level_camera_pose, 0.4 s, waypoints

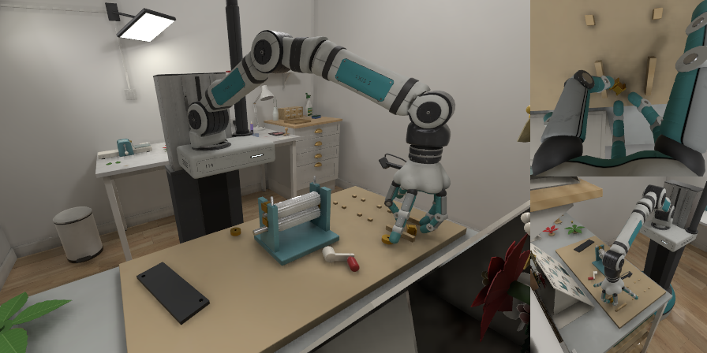R 325 322 535, 0 100 0, 88 0 -47, 33, tips 0 -25 146, 113 -36 129, 14 19 146, -15 20 147, -112 -36 130. Base. Camera 373, -2 34 94, 100 6 0
R581581384500600500588500453033t500500500i500500500m500500500r500500500l500500500 B500500500

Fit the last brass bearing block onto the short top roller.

R581583384500600500588500453033t500501500i499500500m500499499l499500499
